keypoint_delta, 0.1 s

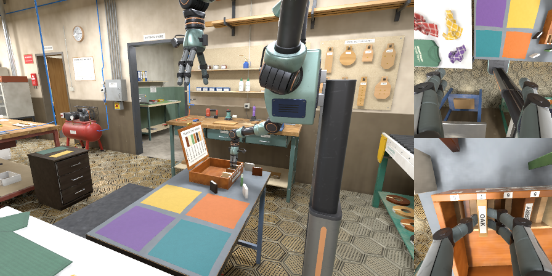R 196 590 1553, 0 100 -1, -42 -1 -91, 11, tips 0 -15 145, 12 13 146, -12 13 147. L -36 -4 751, 0 100 0, 44 0 90, 126, tips 0 75 145, 12 -74 147, -12 -74 147. Base. Camera 1458, 0 24 97, 100 0 0

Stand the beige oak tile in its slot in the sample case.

R500503500497500490505500510t500516493i500489496m500486494 L500500500500500500500500500 B500500500
